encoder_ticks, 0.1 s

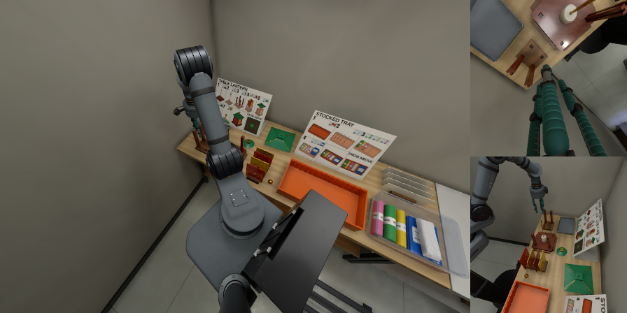R joints 27 -3 33 102 -14 52 41, 545 -216 223, 0 0 -100, -98 -21 0, 45. Torso joints 860. Camera -13 116 882, 37 -42 -83, -75 -67 0
2350,2009,2424,3211,1894,2643,2513,45,860

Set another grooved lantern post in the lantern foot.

2326,2007,2500,3059,1869,2726,2514,45,860
